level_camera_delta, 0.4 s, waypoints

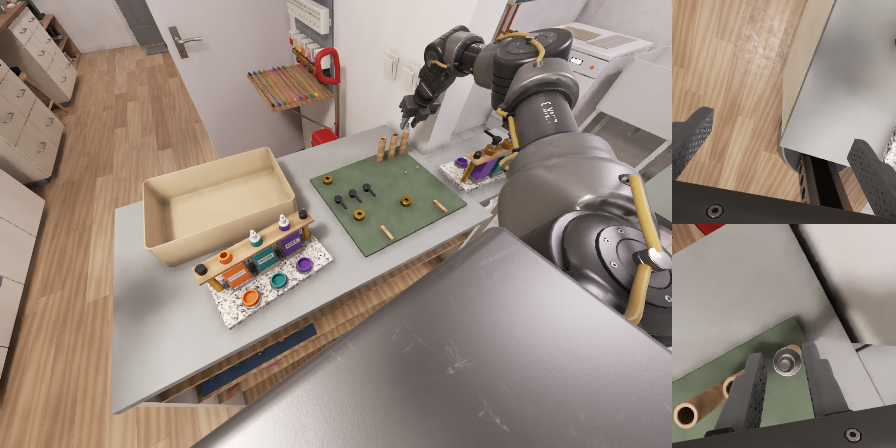R 253 471 793, -9 91 39, 97 0 23, 30. L -561 336 116, 0 100 0, 83 0 56, 110. Base. Head -34 53. Camera 604, 0 80 60, 100 0 0

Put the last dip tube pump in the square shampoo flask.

R500506499501500500500 L500500499
